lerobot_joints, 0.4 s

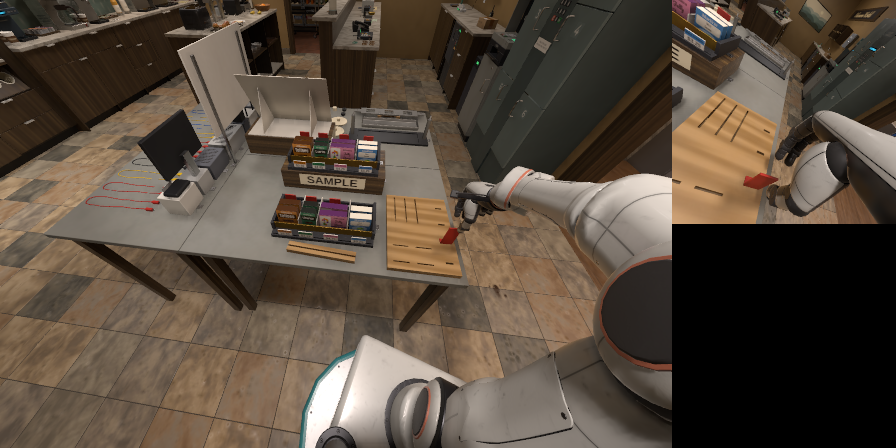R joints 3 3 120 5 21 -23, 623 6 145, 4 -3 -100, 100 9 3, 43, tips 21 31 177, 33 96 179, 9 96 178, -14 57 93, -31 55 85. Torso joints 447. Base. Camera 11 188 712, 58 26 -77, 41 -91 0
{"j1.pos": 2.7, "j2.pos": 2.9, "j3.pos": 120.0, "j4.pos": 5.5, "j5.pos": 21.5, "j6.pos": -23.3, "grip.pos": 32, "thumb_x.pos": 21.2, "thumb_y.pos": 31.4, "thumb_z.pos": 177.1, "index_x.pos": 33.3, "index_y.pos": 95.8, "index_z.pos": 178.6, "middle_x.pos": 8.8, "middle_y.pos": 95.9, "middle_z.pos": 178.1, "ring_x.pos": -13.8, "ring_y.pos": 57.0, "ring_z.pos": 93.5, "little_x.pos": -30.6, "little_y.pos": 55.4, "little_z.pos": 84.5, "t1.pos": 447.1, "forward.pos": 0.0, "left.pos": 0.0, "turn_left.pos": 0.0}

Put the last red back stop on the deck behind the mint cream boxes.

{"j1.pos": 7.1, "j2.pos": 5.5, "j3.pos": 118.9, "j4.pos": 31.9, "j5.pos": 26.9, "j6.pos": -61.1, "grip.pos": 20, "thumb_x.pos": 21.2, "thumb_y.pos": 41.2, "thumb_z.pos": 176.6, "index_x.pos": 33.4, "index_y.pos": 85.2, "index_z.pos": 177.6, "middle_x.pos": 8.8, "middle_y.pos": 86.9, "middle_z.pos": 177.6, "ring_x.pos": -13.8, "ring_y.pos": 57.0, "ring_z.pos": 93.6, "little_x.pos": -30.4, "little_y.pos": 55.5, "little_z.pos": 84.6, "t1.pos": 447.1, "forward.pos": 0.0, "left.pos": 0.0, "turn_left.pos": 0.0}
